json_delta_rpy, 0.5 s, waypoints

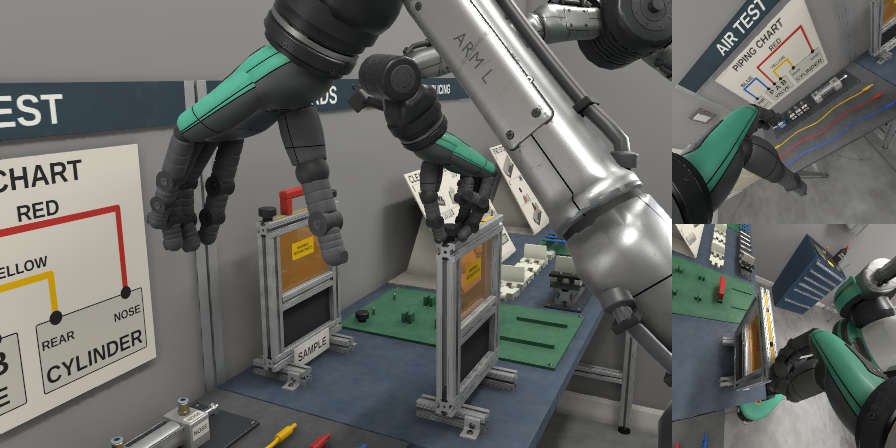R 399 44 277, 0 -1 -100, -52 -85 1, 17, tips 16 28 124, 25 62 126, 7 56 125, -10 43 56, -22 42 51. L 380 460 359, 0 0 -100, -100 0 0, 96, tips 15 12 123, 21 -106 124, 4 -106 125, -13 -107 122, -28 -104 102. Base. Camera 105 806 465, 51 -83 -21, -85 -52 -2

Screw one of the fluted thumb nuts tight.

{"right": {"position": {"x": 0.0, "y": 0.9, "z": -0.4}, "rotation": {"roll": 0.0, "pitch": 0.0, "yaw": 12.7}, "grip": 0.26, "thumb": {"thumb_x": -0.2, "thumb_y": -4.5, "thumb_z": 0.1}, "index": {"index_x": 0.2, "index_y": 4.6, "index_z": 0.1}, "middle": {"middle_x": -0.1, "middle_y": 5.0, "middle_z": 0.1}, "ring": {"ring_x": -0.1, "ring_y": 0.2, "ring_z": 0.0}, "little": {"little_x": 0.8, "little_y": -0.8, "little_z": 0.6}}, "left": {"position": {"x": -0.1, "y": 0.0, "z": 0.4}, "rotation": {"roll": 0.1, "pitch": -0.2, "yaw": 0.0}}, "base": {"forward": 0.1, "left": 0.2, "turn_left": 0.0}}
